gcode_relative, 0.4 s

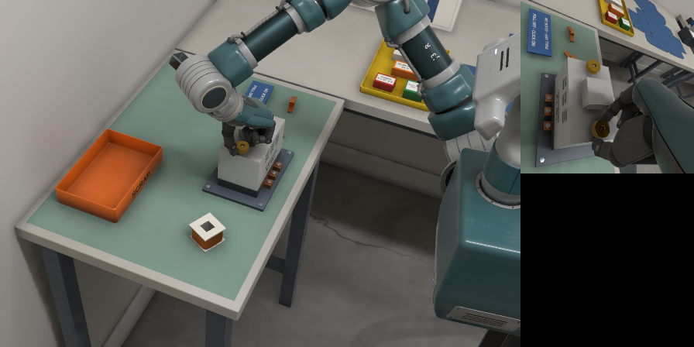R 469 -168 123, 1 0 -100, -65 -76 -1, 15, tips 15 25 124, 15 66 125, 6 43 74, -10 40 66, -22 39 59. Base. Camera 295 740 977, 11 -70 -71, -97 -22 7

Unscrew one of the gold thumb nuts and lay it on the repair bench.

G91 G1 X0.0 Y-0.3 Z-0.1 A0.0 B0.0 C0.0 S0.0
M100 (thumb) -0.1 12.0 -0.1
M100 (index) 0.5 -9.3 0.2
